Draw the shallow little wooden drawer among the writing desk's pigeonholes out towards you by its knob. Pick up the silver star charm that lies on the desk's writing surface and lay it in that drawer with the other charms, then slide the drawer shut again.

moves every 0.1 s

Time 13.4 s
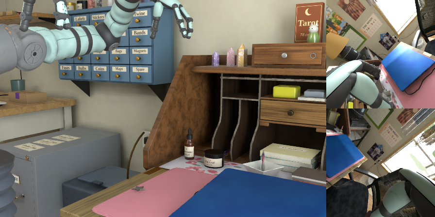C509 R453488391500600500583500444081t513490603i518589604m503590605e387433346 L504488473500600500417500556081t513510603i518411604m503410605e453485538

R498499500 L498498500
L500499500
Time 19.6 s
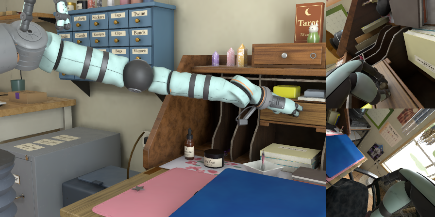C509 R453488392500600500583500444081t513490603i518589604m503590605e387432346 L595544509553534577418500557006t512472603i520452605m504456604e480515498

L490497489t502483494i498513495
L484497480t503482493i496514494m500507498
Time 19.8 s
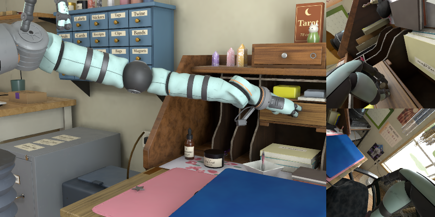C509 R453488392500600500583500444081t513490603i518589604m503590605e387432346 L593544507553534578417500556006t512472604i518451605m503455604e480515500

L479497473t504479491i498517492m501507497
L477497470t504477490i499518491
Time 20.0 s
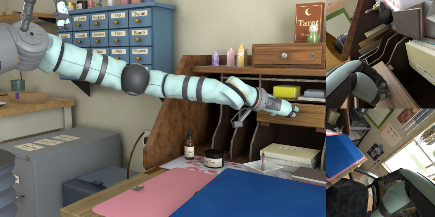C509 R453488392500600500583500444081t513490603i518589604m503590605e387433346 L589544500553534578418500557006t512472604i514451605m503456604e478517503

L476497469
L476498470500499500500i502518492
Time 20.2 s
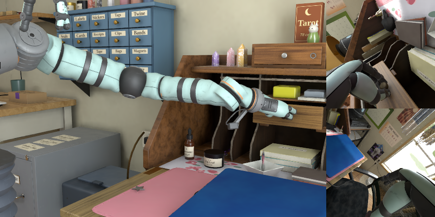C509 R453488391500600500583500444081t513490603i518589604m503590605e387432346 L584544494553534578418500557006t513472604i518452605m504456604e476520505

L478498472e498508499
L482498477
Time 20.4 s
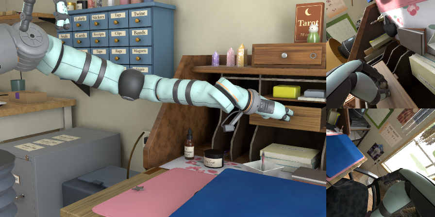C509 R453488391500600500583500444081t513490603i518589604m503590605e387433346 L581544490553533578417500556006t513472604i518451605m504456604e475521505

L487498484
L491498491
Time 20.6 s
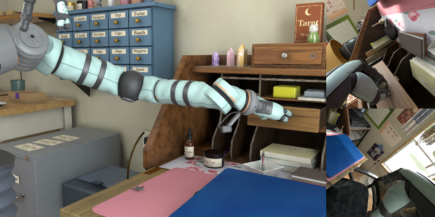C509 R453488392500600500583500444081t513490603i518589604m503590605e387433346 L579544486553533578417500556006t513472604i517451605m504456604e475522505

hold
hold
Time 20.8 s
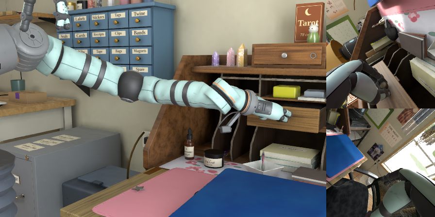C509 R453488392500600500583500444081t513490603i518589604m503590605e387433346 L579544486553533578417500556006t513472604i517451605m504455604e475522505

hold
L497498498t501488496i500510496m500504498
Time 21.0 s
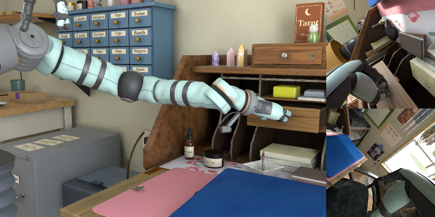C509 R453488392500600500583500444081t513490603i518589604m503590605e387433346 L579544486553533578417500556006t513472604i517451605m504455604e475522505

L498497499t500501500i500501500m500501500
Li500499500m500499500
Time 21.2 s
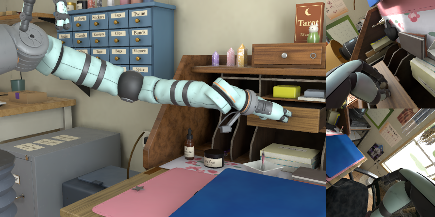C509 R453488392500600500583500444081t513490603i518589604m503590605e387433346 L579544486553534578417500556008t513474604i518450606m504456604e475522505

Lt500501500i499498500m500498500
Lt500501499i500498499m500497500
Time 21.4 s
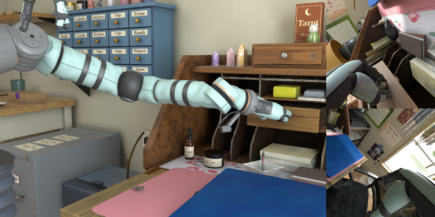C509 R453488391500600500583500444081t513490603i518589604m503590605e387433346 L579544486553534578417500556010t513474604i518449606m504455604e475522505

L497497498t500502500i500498500m500496501
L493496492t500509500i500491500m500488501
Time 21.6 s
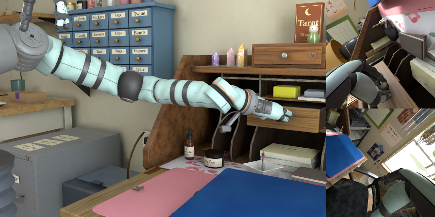C509 R453488392500600500583500444081t513490603i518589604m503590605e387433346 L578543485553534578417500556014t513476604i518447605m504452604e475522505

L487495486500501500500t500516501i500484500m500486501
L477496481499503502500t500512500i500487499m500485500
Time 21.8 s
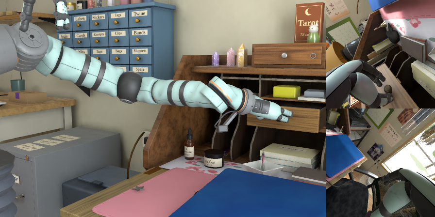C509 R453488391500600500583500444081t513490603i518589604m503590605e387433346 L575543481554534577418500557032t513485604i518437606m504442605e475523505

L469497478497504506500t500505500i500494499m499490500
L466498484496507510500i500499500
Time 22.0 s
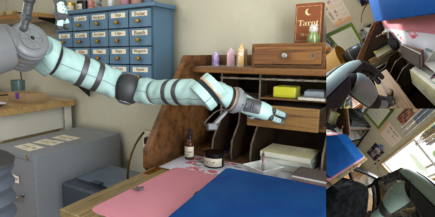C509 R453488391500600500583500444081t513490603i518589604m503590605e387433346 L570543477554538575420498559040t513488604i518434605m504437605e473525507

L466500492495509512500
L467501496494510513500e490488525
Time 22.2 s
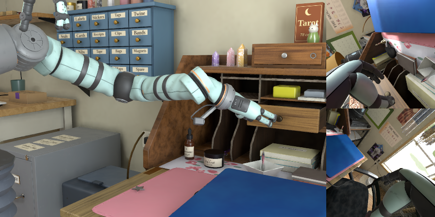C509 R453488392500600500583500444081t513490603i518589604m503590605e387433346 L561544475556548568426492567040t513487604i518434605m503435605e470524513

L468502497494511514500i500501500e490484525
L468502498494510514500e490484523
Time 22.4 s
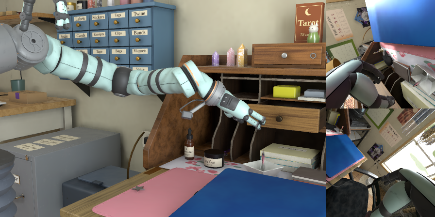C509 R453488392500600500583500444081t513490603i518589604m503590605e387433346 L554545474556556561433488573040t513487604i518434605m503435605e468520519

L468502497494510514500
L468502497494510514500
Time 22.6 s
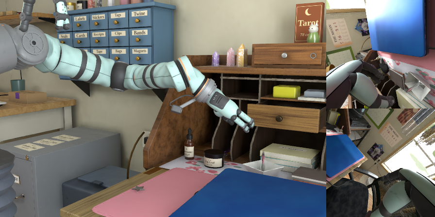C509 R453488392500600500583500444081t513490603i518589604m503590605e387433346 L547546473554565554440485579039t513487604i518435605m503435605e465517524

L468503497494510514500
L468504497494511514500
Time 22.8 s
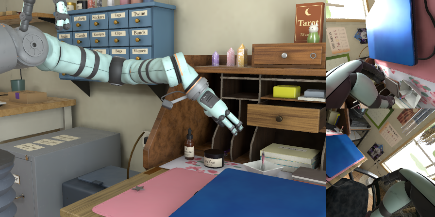C509 R453488391500600500583500444081t513490603i518589604m503590605e387433346 L542547472552570548446483583039t513487604i518435605m503435605e463513528

L468505497493511514500
L467506497493510514500
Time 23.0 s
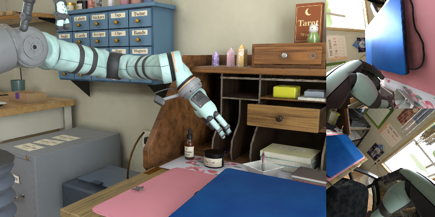C509 R453488392500600500583500444081t513490603i518589604m503590605e387433346 L535549471548578540455482588039t513487604i518435605m503435605e460509532

L467506497494510514500
L468507497494510514500
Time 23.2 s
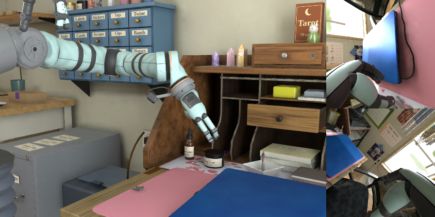C509 R453488392500600500583500444081t513490603i518589604m503590605e387433346 L526551469541586531466482593039t513487604i518435605m503435605e457506535

L467508497494510514500
L467509497494511514500
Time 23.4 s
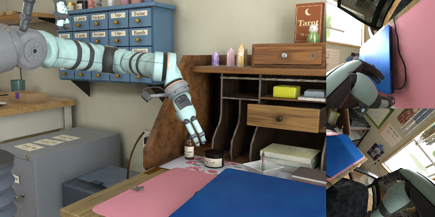C509 R453488391500600500583500444081t513490603i518589604m503590605e387433346 L520553469536590526473483595039t513487604i518435605m503435605e455504537

L467510496494511513500e490506507
L466512496494510513500e491510505
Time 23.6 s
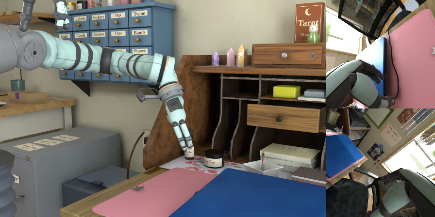C509 R453488391500600500583500444081t513490603i518589604m503590605e387433346 L511557467527595517485486598039t513487604i518435605m503435605e453505539

L466513496494510514500e492510504
L466513496494510514500
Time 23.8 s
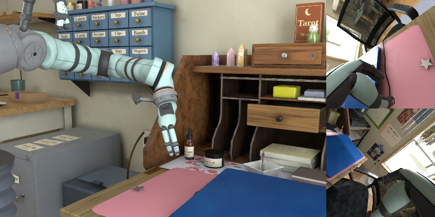C509 R453488392500600500583500444081t513490603i518589604m503590605e387433346 L503560466518598511494490599039t513487604i518435605m503435605e450507540

L466514496494510514500
L467514496494510513500
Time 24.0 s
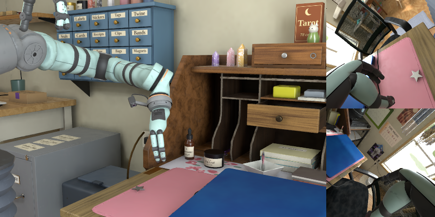C509 R453488392500600500583500444081t513490603i518589604m503590605e387433346 L497563465511599507501493600039t513487604i518435605m503435605e449509540

L470513496495510512500
L476510496496507510500
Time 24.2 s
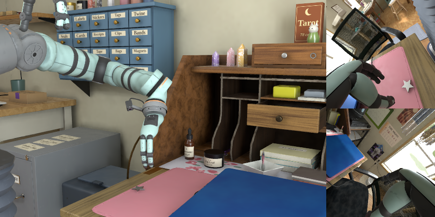C509 R453488392500600500583500444081t513490603i518589604m503590605e387433346 L490566464502600502509498600039t513487604i518435605m503435605e447512541

L484506497497504506500
L492503499499502503500
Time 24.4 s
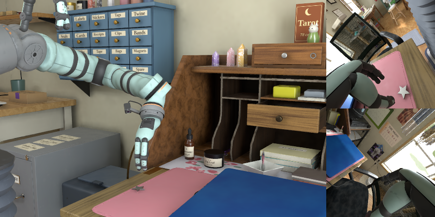C509 R453488391500600500583500444081t513490603i518589604m503590605e387433346 L487568463498600500512501599039t513487604i518435605m503435605e447514541

hold
hold
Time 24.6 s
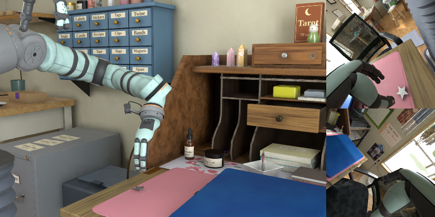C509 R453488391500600500583500444081t513490603i518589604m503590605e387433346 L486568463496600500513501599039t513487604i518435605m503435605e447514540

L499498500
hold
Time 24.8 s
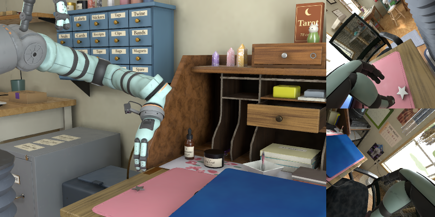C509 R453488391500600500583500444081t513490603i518589604m503590605e387433346 L486568463496600500513501599039t513487604i518435605m503435605e447514540

L497502500
L496508500500501500500
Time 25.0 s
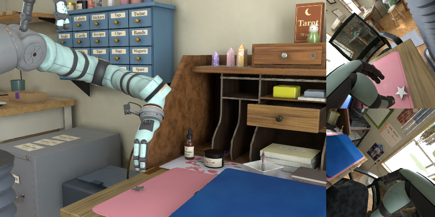C509 R453488391500600500583500444081t513490603i518589604m503590605e387433346 L486570463496600500513501599039t513487604i518435605m503435605e446514541

L494516501
L493522501
